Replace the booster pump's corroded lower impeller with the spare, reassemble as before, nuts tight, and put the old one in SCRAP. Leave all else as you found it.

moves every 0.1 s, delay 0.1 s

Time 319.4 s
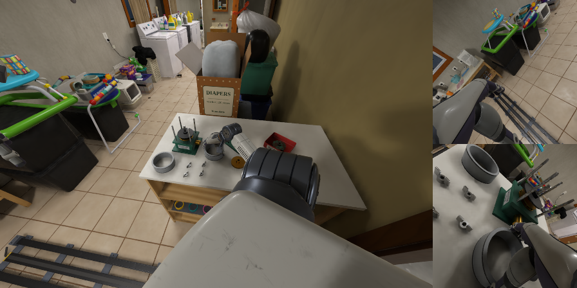C546 R495655391508599513411501546096t517486621i521613619m503611624r487606621l472603603e557623310 L376562307500600500585500447096t515512623i521394624m504394625r487393622l472396602e385545217 E442546

R495460503t495519503i500481506m501482502r501494501
R491454503500498500500
R489451504500497500500
R488449505500496500500
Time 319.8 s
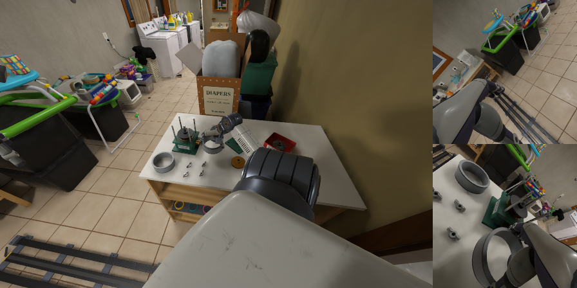C546 R492640392507599514410500544096t516485621i521613620m504611624r487606621l472603603e557620317 L376562307500600500585500447096t515512623i521394624m504394625r487393622l472396602e384545217 E442546

R488449505500496500500t495519503
R487450505500497500500
R486454505499497500500
R485463506500496500500t495518502m501482502r501493502e487482528
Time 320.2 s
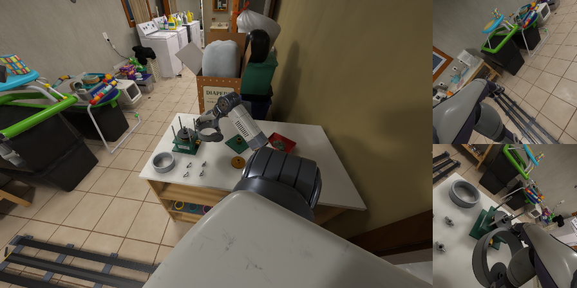C546 R487618394507599515408500540096t516484621i521613620m504611624r487606621l472603603e555612330 L376562307500600500585500447096t515512623i521394624m504394625r487393622l472396602e385545217 E442546

R482474508500495500500
R474484511500493501500
R467491514500491501500
R460496516500489500500
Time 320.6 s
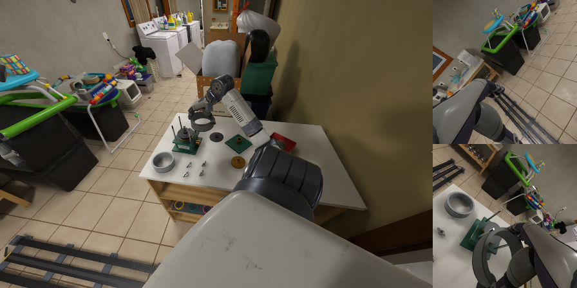C546 R479606398505599515405500532096t516485621i521613620m504611624r488606621l472603603e549604342 L376562307500600500585500447096t515512623i521394624m504394625r487393622l472396602e385545217 E442546

R455498518500487500500t494516502i499480506r501493502
R456500518500487501500
R460502516501488501500
R472508511501492501500
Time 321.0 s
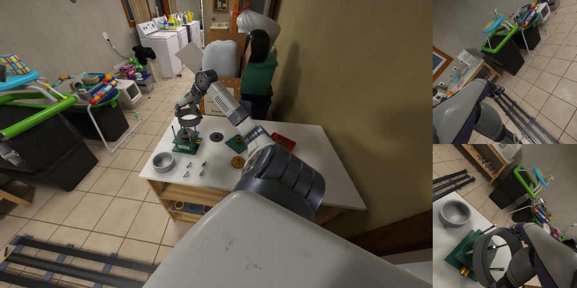C546 R461605405503599515401501515096t515485621i521613620m504611624r488606622l472603603e537597351 L376562307500600500585500447096t515512623i521394624m504394625r487393622l472396602e385545217 E442546

R485512505500496501500
R494509502
R498503500
R500500500501500500500
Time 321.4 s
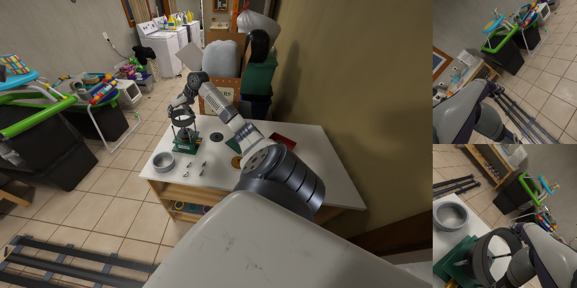C546 R453609409501599515400500507096t515485621i521613620m504611624r488606622l472603603e530596353 L376562307500600500585500447096t515512623i521394624m504394625r487393622l472396602e385545217 E442546

hold
R500500500t496517502i500479506m501481502
R500502500
R501504500
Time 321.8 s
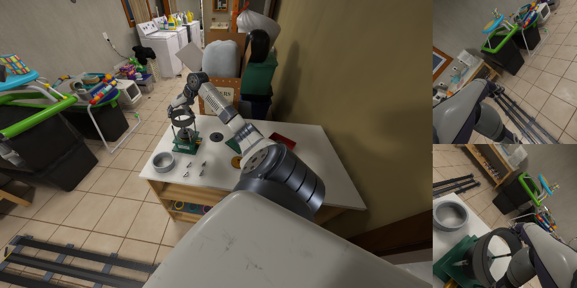C546 R453609409501599516400500507096t515485621i521613620m504611624r488606622l472603603e530596353 L376562307500600500585500447096t515512623i521394624m504394625r487393622l472396602e385545217 E442546

R501505500
R501505500
R500505500
R500506500
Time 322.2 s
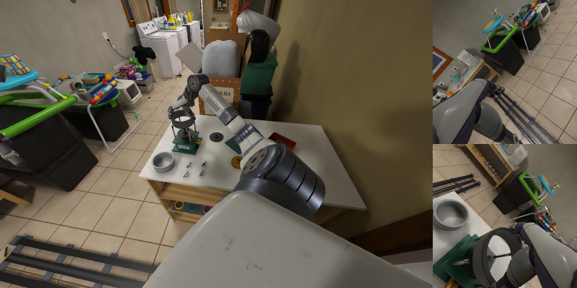C546 R453611409501599516400500507096t515485621i522613620m505611624r488606622l472603603e530597352 L376562307500600500585500447096t515512623i521394624m504394625r487393622l472396602e385545217 E442546

R500506500
R500505500t497516502i499479506m500481502r501492502
R500505500
R500505500
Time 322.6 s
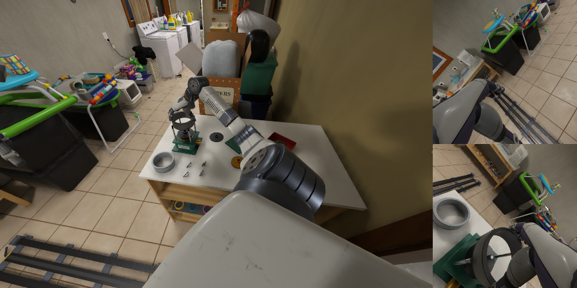C546 R453614409501599516400500507096t516485621i522613620m505611624r488606622l472603603e531598351 L376562307500600500585500447096t515512623i521394624m504394625r487393622l472396602e385545217 E442546

R500505499
R500505499
R500506500
R500505500e497504497
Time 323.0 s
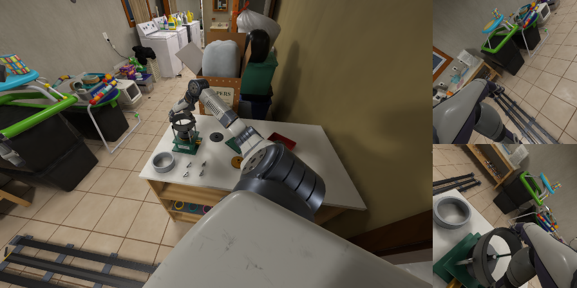C546 R453616409501599516400500507096t516485621i522613620m504611624r488606622l472603603e531599351 L376562307500600500585500447096t515512623i521394624m504394625r487393622l472396602e385545217 E442546

R500504500
R500502500
hold
hold
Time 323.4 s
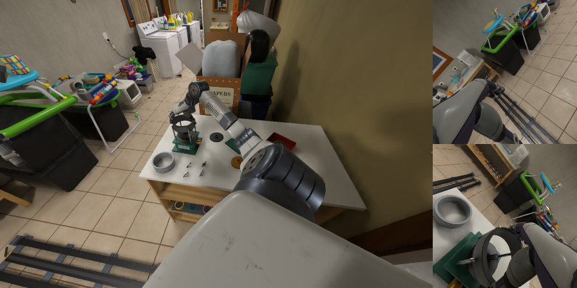C546 R453619409501599516400500507096t516485621i522613620m504611624r488606622l472603603e530600350 L376562307500600500585500447096t515512623i521394624m504394625r487393622l472396602e385545217 E442546

R500506499
R500514499
R500519500
R500520500
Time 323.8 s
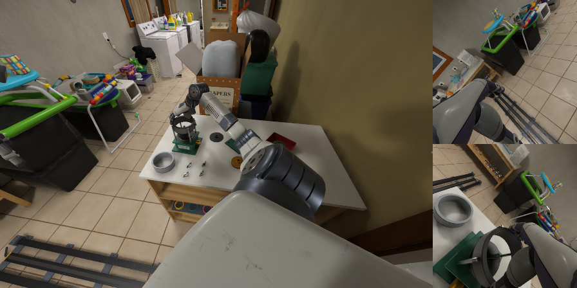C546 R453621409501599516400500507096t516485621i522613620m504611624r488606622l472603603e531601349 L376562307500600500585500447096t515512623i521394624m504394625r487393622l472396602e385545217 E442546

R500521500t496517502
R500521500
R500521500
R500520499
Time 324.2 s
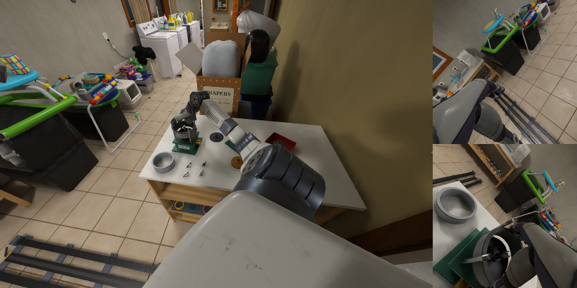C546 R453630409501599516400500507096t516485621i522613620m504611624r488606622l472603603e531604347 L376562307500600500585500447096t515512623i521394624m504394625r487393622l472396602e385545217 E442546

R500517499
R500512500
R500506500
hold
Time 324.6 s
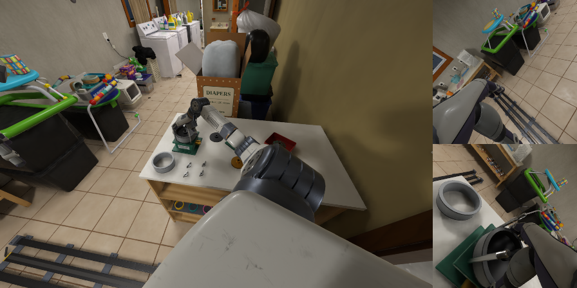C546 R453638409501599516400500507096t516485621i522613620m504611624r488606622l472603603e531607345 L376562307500600500585500447096t515512623i521394624m504394625r487393622l472396602e385545217 E442546

hold
hold
R500502501t496513502i499484505m500486502r501495502
Rt499504501i500495502m500495501r500498501
Rt500499499i500501499m500501499r500501499l500501499
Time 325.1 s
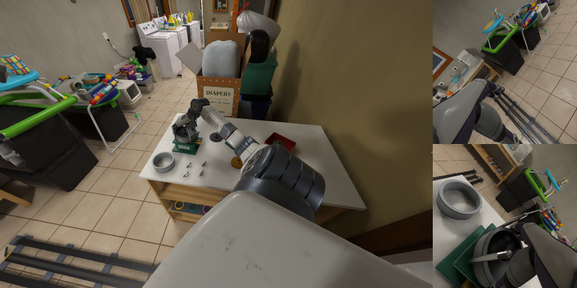C546 R453638409502599516400501507096t516485621i521613619m504611624r488607622l472603603e531607345 L376562307500600500585500447096t515512623i521394624m504394625r487393622l472396602e385545218 E442546

Rt500497498i500502498m500503498r500503498l500503498
Rt500495497i500504497m500505497r500505497l500506496
R500499500t499488493i500514489m500513489r500515490l499515489
R500492500t501486492i500512491m500510491
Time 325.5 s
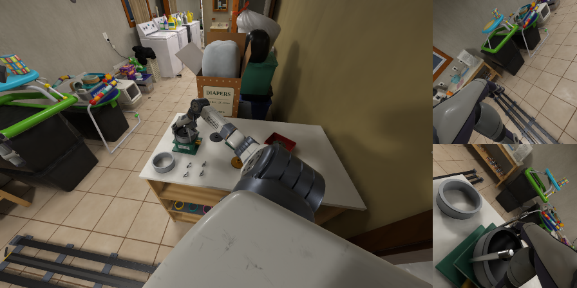C546 R453639409501599516400500507096t517480619i522618616m504616621r488611619l472608600e531607345 L376562307500600500585500447096t515512623i521394624m504394625r487393622l472396602e385545217 E442546

R500483500t498491494i500504497m500507493l499510491
R500473500t499497497r500506496
R500467499l500503497
R500465500
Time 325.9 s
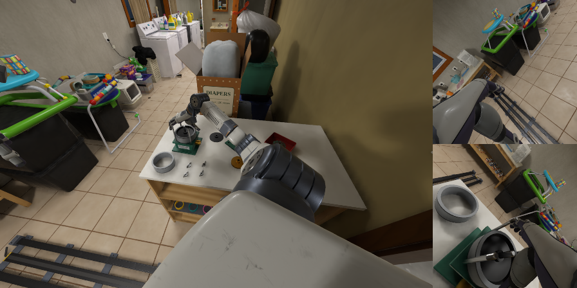C546 R453630409501599516400500507096t515468612i521625611m504625612r488625610l470621589e531605346 L376562307500600500585500447096t515512623i521394624m504394625r487393622l472396602e385545217 E442546

R500463500
R500464500
R500468500
R500480500
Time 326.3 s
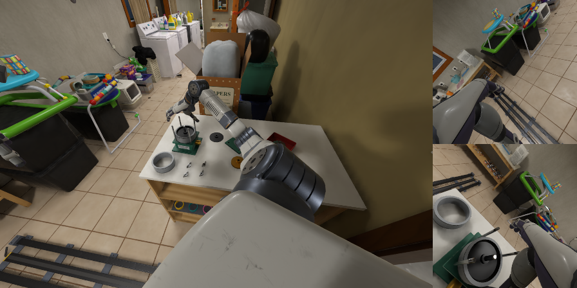C546 R453615409501599516400500507096t516469612i521625611m504626612r488626609l471621588e531599351 L376562307500600500585500447096t515512623i521394624m504394625r487393622l472396602e385545217 E442546

R500493500
hold
hold
Ri500499501
Rt500504503i500495505m500497503r500491504l500499501
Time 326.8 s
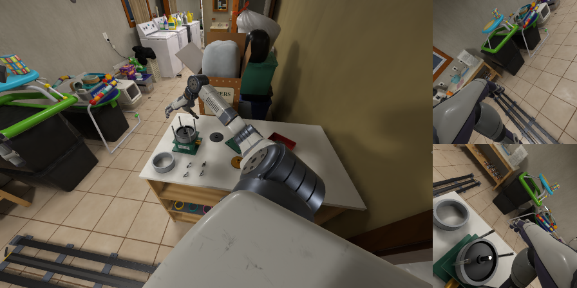C546 R453612409501599516400500507096t516469612i521625611m504626612r488626609l471621588e530597352 L376562307500600500585500447096t515512623i521394624m504394625r487393622l472396602e385545217 E442546

Rt502510507i501487510m501491507r499459507l501479514
Rt501515510i502486510m502485511r501423483l505443514
Rt500515508i502487507m502485509r502430459l508425485
Rt501510505i501492504r503463454l506445457
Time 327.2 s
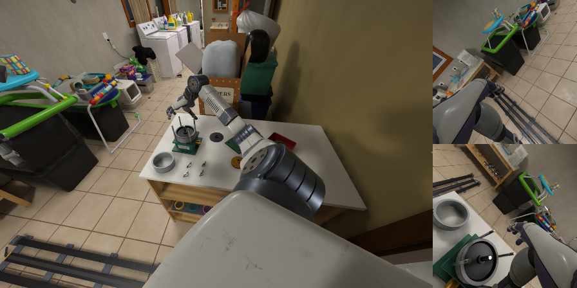C546 R453612409501599516400500507096t517478618i523614620m505617620r487577613l472593604e530597352 L376562307500600500585500447096t515512623i521394624m504394625r487393622l472396602e385545217 E442546

Rt499505502m500495502r501491477l503478462
Rl501497484
Rr501500498
R504497498500501500500t499512501i500488501m500487500r501500496l501501497
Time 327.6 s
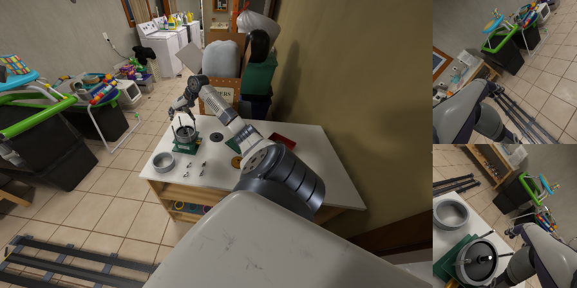C546 R453612409501599516400500507096t516488623i524606624m506607625r490540570l478538563e530597352 L376562307500600500585500447096t515512623i521394624m504394625r487393622l472396602e385545217 E442546

R511492495499503500500
R523491490499506501500t500514500i500487500m500488500r500500498
R536495484498510501500t500511500i500488500m500488500l500500499e532511487
R546500479497512501500t500514500i500487500m500488500e538516480
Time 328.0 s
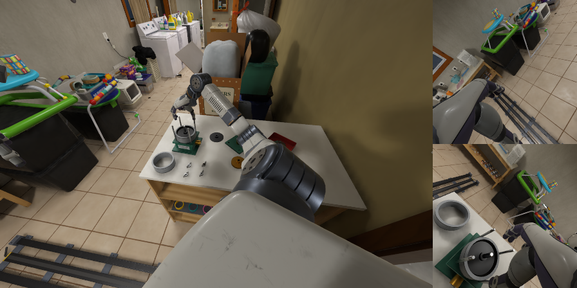C546 R458609407501599515401499512078t515501624i523593625m506594625r490540567l479539560e535598351 L376562307500600500585500447096t515512623i521394624m504394625r487393622l472396602e385545217 E442546

R550502478497513501500t500514500i500488500m500488500e539517475
R550506478497514501500t500503500i500499500m500499500e535519470
R550512478497514501500t501510499i500496500m500495499r500501498l500500498e530523464
R547519479497513501500t500503500i500496500m500495500r500500499l501500500
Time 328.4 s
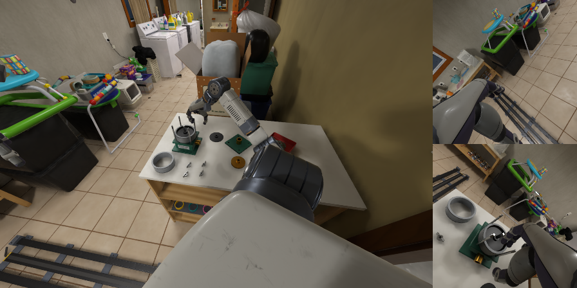C546 R478610398501599511405498531050t515515624i523579625m506581625r490540566l479539560e551605340 L376562307500600500585500447096t515512623i521394624m504394625r487393622l472396602e384545217 E442546

R545527480497512500500m500496500l500500501
R543532481497511500500t500503500l500500501
R542533482497511501500t501515498i500493499m500494499r500501498l500500498
R542533482497511501500t500503500i500497500m500498500r499500500l500500499
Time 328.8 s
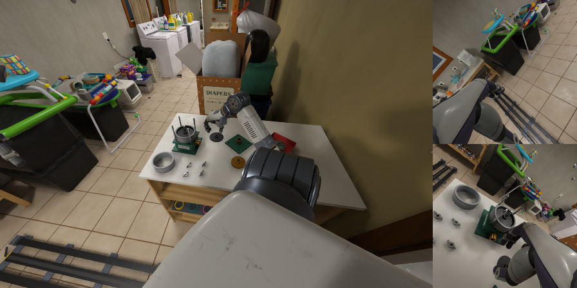C546 R498620389502600507412498547042t515519624i523576625m506577625r490540566l479539560e561616322 L376562307500600500585500447096t515512623i521394624m504394625r487393622l472396602e385545217 E442546

R542534481497512500500t499494500i500501500r500500501l500500501
R541533481497511500500t499491501m500502501l500500501
R541533481497511501500r500500501
R538530484498510501500i500501500
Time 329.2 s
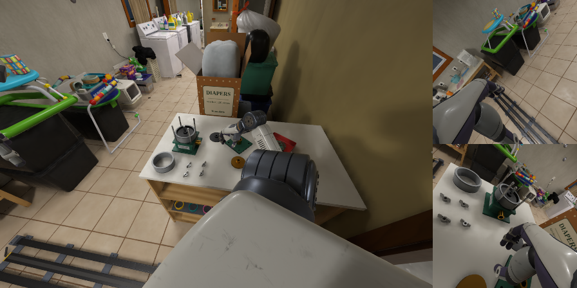C546 R515634380501600503421499562039t515520624i523574625m506575625r490540566l479539560e566622300 L376562307500600500585500447096t515512623i521394624m504394625r487393622l472396602e385545217 E442546

R533526486498509500500
R523518490499506500500e499503476
R510509495
R502502499500501500500
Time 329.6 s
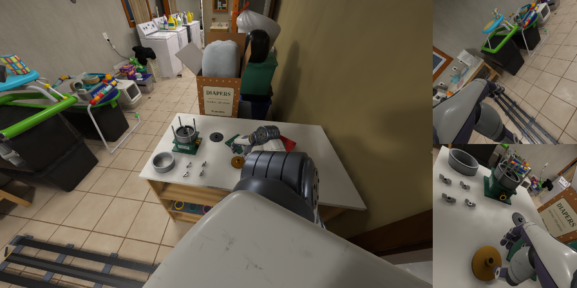C546 R529645374500600500430500571042t515518624i523575625m506575625r490540566l478539559e567624285 L376562307500600500585500447096t515512623i521394624m504394625r487393622l472396602e384545217 E442546

hold
hold
hold
R498510499t500505500i500496500m500495500
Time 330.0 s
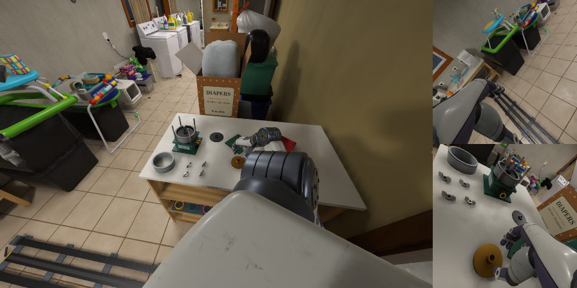C546 R530646374500600500430500572042t515518624i523575625m506575625r490540566l478539559e567624284 L376562307500600500585500447096t515512623i521394624m504394625r487393622l472396602e385545217 E442546

R496520499500499500500
R497522499t500505500i500496500m500495500
R499519500t500504500i500496500m500495500
R500515500t500504500i500496500m500495500
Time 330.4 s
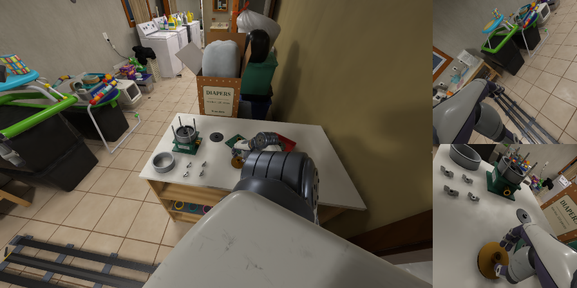C546 R529653373500600500430500571031t515524624i523571625m506570625r490540566l478539559e566625282 L376562307500600500585500447096t515512623i521394624m504394625r487393622l472396602e385545217 E442546

R500511500t500504500i500496500m500495500
R499506500t500504500i500496500m500495500
Rt500504500i500496500m500495500
R500500500t500499500i500496500m500495500
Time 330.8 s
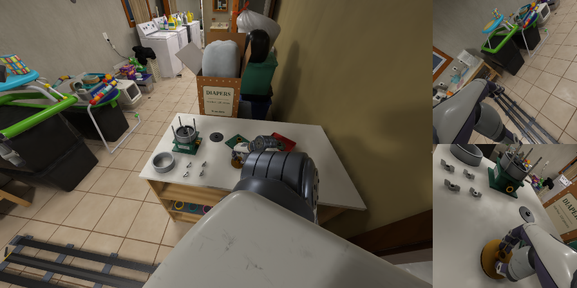C546 R529657374500600500430500571022t515528625i523565625m506563626r490540566l478539559e565625281 L376562307500600500585500447096t515512623i521394624m504394625r487393622l472396602e385545217 E442546

Ri500496500m500495500
Ri500495500m500499499
Rt500501500i500495500m500500499
Ri500499500m500498499
Rt501510497i499497498m500494498r500500499
Rt502519495i499493497m500491497r500500497l501500497
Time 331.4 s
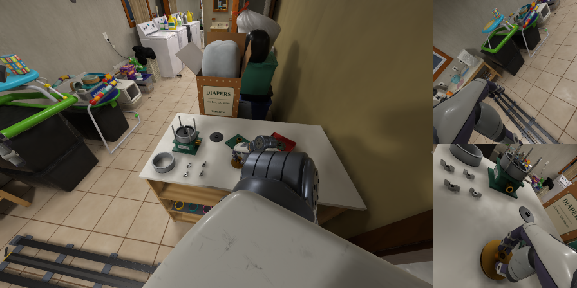C546 R529657374500600500430500571019t515526625i524560626m506560625r490540566l478539559e565625281 L376562307500600500585500447096t515512623i521394624m504394625r487393622l472396602e385545217 E442546

Rt502521494i499491497m500490496
Rt502516496i499493498m499492497r500500497
Ri498492498r500500497l501500497
Ri498492497
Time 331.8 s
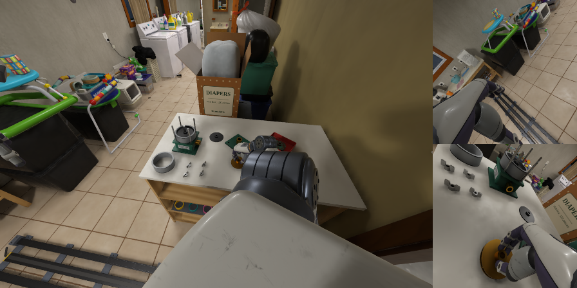C546 R529657374500600500430500571015t515529624i524560625m507559625r490540563l479539557e565625281 L376562307500600500585500447096t515512623i521394624m504394625r487393622l472396602e385545217 E442546

Rr500500497l500500498
Rt501515495r500501497l500500498
hold
Rr500501498l500501498
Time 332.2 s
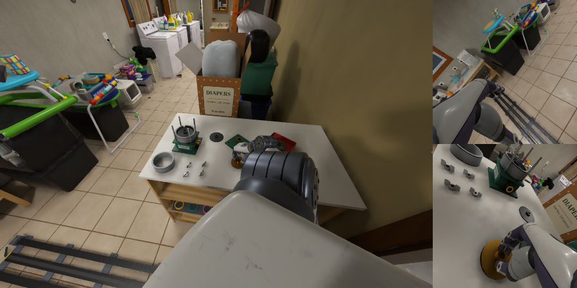C546 R529657374500600500430500571015t515529624i523560625m506558625r490540559l479539554e565625281 L376562307500600500585500447096t515512623i521394624m504394625r487393622l472396602e385545217 E442546

R500498500
R499489500
R497479501r499501499l500501499
R489472505500498500500t501518495i499491497m500492496
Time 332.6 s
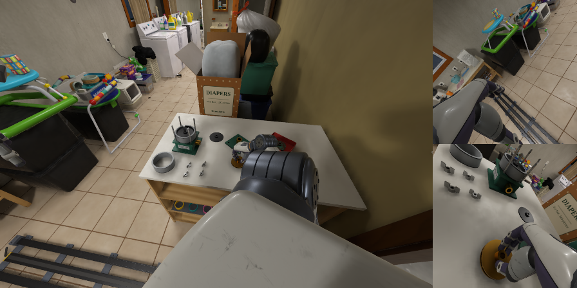C546 R528654373500600500430500571015t515529624i523560625m506558625r490541557l479540552e565625281 L376562307500600500585500447096t515512623i521394624m504394625r487393622l472396602e385545217 E442546

R480469510500495499500t501520494i499490497m500491496r500501499l500501499
R470467514500493500500t501522493i498489496m500490495r500501499e496498538
R465468517500492500500e491497543
R462468518500492500500r500501499
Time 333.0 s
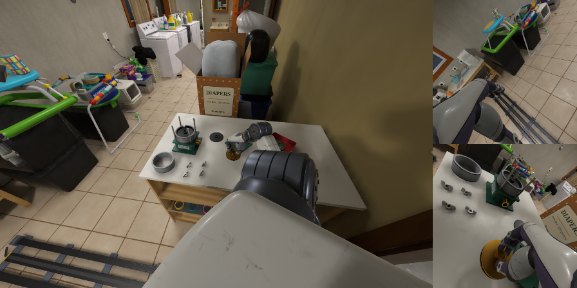C546 R519641378500600500424500566015t515529624i524560625m506558625r490542556l478541551e566624292 L376562307500600500585500447096t515512623i521394624m504394625r487393622l472396602e384545217 E442546

R462469518500492500500
R462468518500492500500
R462468517500492500500
R462468517500492501500
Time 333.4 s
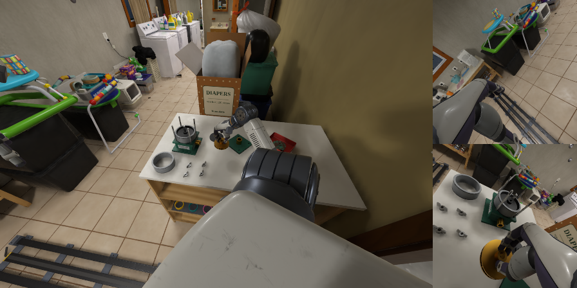C546 R503628386501600500417501556015t515529624i523560625m506558625r490543556l478541551e561621312 L376562307500600500585500447096t515512623i521394624m504394625r487393622l472396602e385545217 E442546

R462469518500492501500
R461468518500492500500
R462468518500493500500
R461471518500492501500e474477537
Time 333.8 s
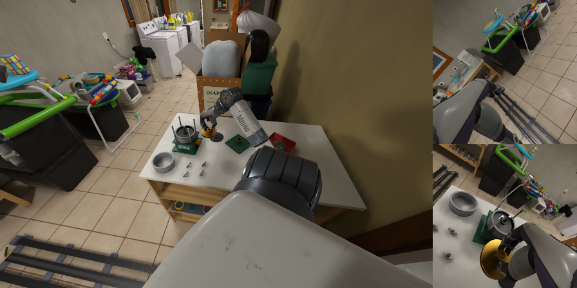C546 R486615394501600500411501546015t515529624i523560625m506558625r490543556l478541551e554612331 L376562307500600500585500447096t515512623i521394624m504394625r487393622l472396602e385545217 E442546

R459476519500492501500e470478533
R455482520501491501500
R455489521501490500500
R457495520500491500500
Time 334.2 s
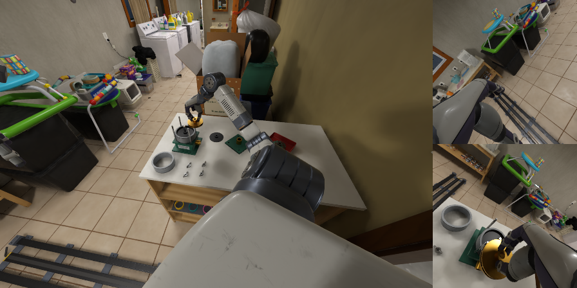C546 R468607402500600500406501534015t515529624i523560625m506558625r490543556l478541551e542602346 L376562307500600500585500447096t515512623i521394624m504394625r487393622l472396602e385545217 E442546

R461500518500492501500
R470509513501494501500
R481517507501496501500
R492523503
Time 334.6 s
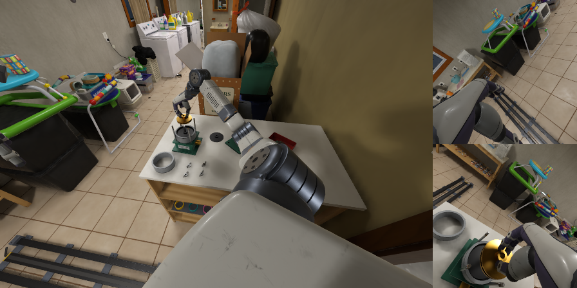C546 R454609409501600500403501524015t515529624i523560625m506558625r490543556l478541551e528595353 L376562307500600500585500447096t515512623i521394624m504394625r487393622l472396602e385545217 E442546

R498524500
R501516499
R500505499
hold
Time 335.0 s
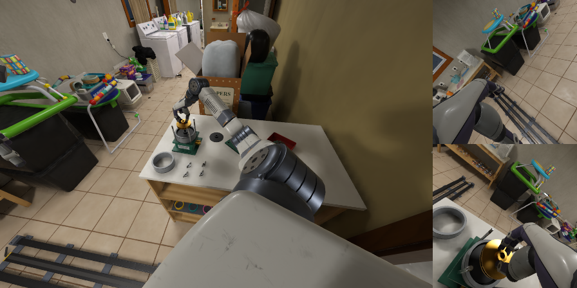C546 R453617410500600500403500523015t515529624i523560625m506558625r490543556l478541551e527598351 L376562307500600500585500447096t515512623i521394624m504394625r487393622l472396602e384545217 E442546

hold
hold
hold
R501500500
R501503500
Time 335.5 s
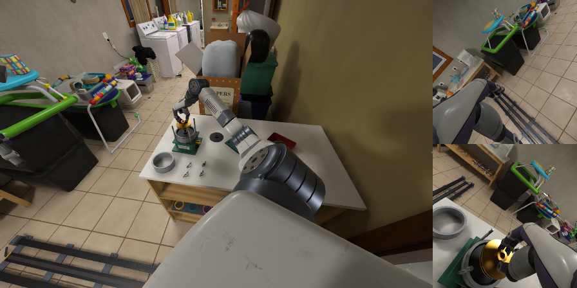C546 R453617410500600500403500523015t515529624i523560625m506558625r490543556l478541551e527599351 L376562307500600500585500447096t515512623i521394624m504394625r487393622l472396602e385545217 E442546

R500504501t500521493
R500504500
R500504500
R500505500
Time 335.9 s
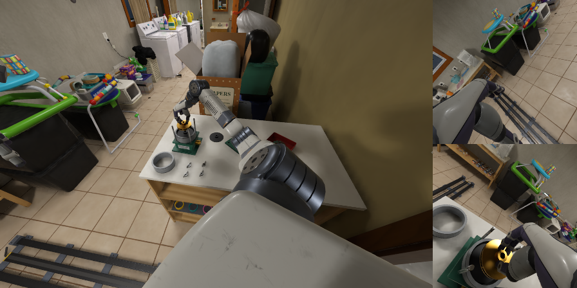C546 R453619410500600500403500523015t514529624i523560625m506558625r490543556l478541551e527599351 L376562307500600500585500447096t515512623i521394624m504394625r487393622l472396602e385545217 E442546

R500504500
hold
hold
hold
R501508499
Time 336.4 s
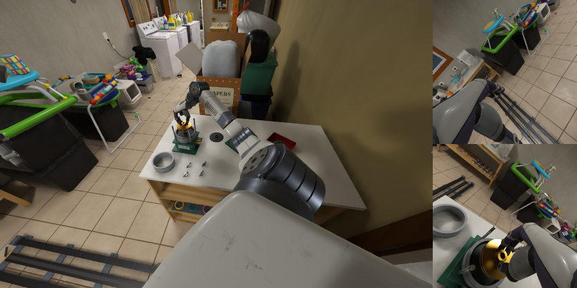C546 R453620410500600500403500523015t514529624i523560625m506558625r490543556l478541551e527600351 L376562307500600500585500447096t515512623i521394624m504394625r487393622l472396602e385545217 E442546

R501515499
R501519500
R500518501
R500516500
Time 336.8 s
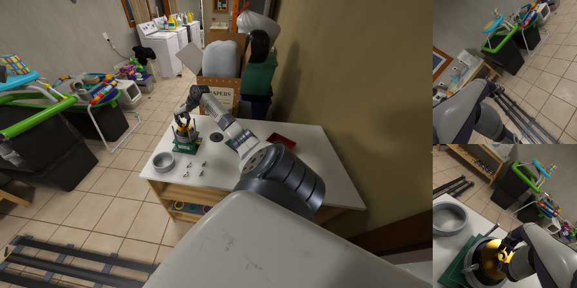C546 R453625410500600500403500523015t514529624i523560625m506558625r490543556l478541551e528601350 L376562307500600500585500447096t515512623i521394624m504394625r487393622l472396602e385545218 E442546

R501513500
R501508500
hold
hold
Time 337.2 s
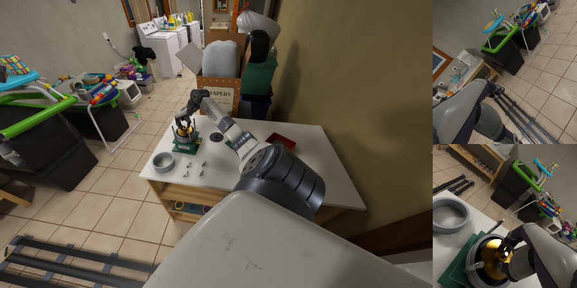C546 R453629410500600500403500523014t514529624i523560625m506558625r490543556l478541551e528603349 L376562307500600500585500447096t515512623i521394624m504394625r487393622l472396602e385545218 E442546

hold
Rt501511497i499495498m500494497
R500502500t499500500i500499500m500499500
R500501500t500498500i500502500m500502500
Rt500496500i500504500m500504500
Rt500490500i500511500m500514500r500499502l500499501
R500499500t501486500i500516500m500516500r500498506l501498505
R500490500t501486500i500515500r500499504l500499504
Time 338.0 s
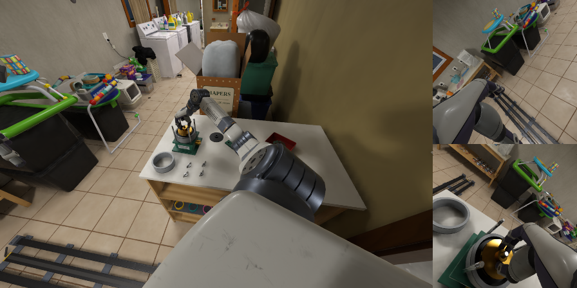C546 R453629410500600500403500523025t514525624i523565625m506565625r490542556l478541551e528603348 L376562307500600500585500447096t515512623i521394624m504394625r487393622l472396602e385545217 E442546

R500477500t501493500m500505500r500497504
R500463500t500502500i500500501m500501500r500498503l500499504
R501456501t500505500i500496500m500499500r500499503l501499504
R507462503500501500500i500496500r500500502l501499504
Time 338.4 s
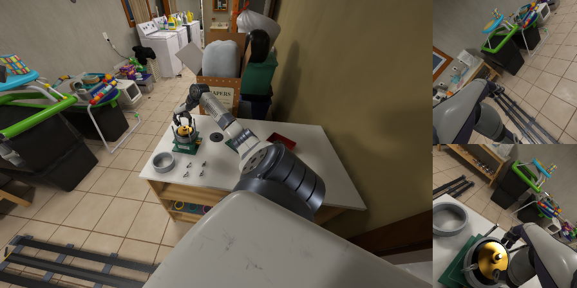C546 R453620410500600500403500523049t515514624i524579625m506576625r490539562l478540556e528600350 L376562307500600500585500447096t515512623i521394624m504394625r487393622l472396602e385545217 E442546

R515474506500503500500r500500502
R528487511500506500500l500500501
R540497515500508500500r500501501e522501497
R547505518499510500500r500501501e526503494
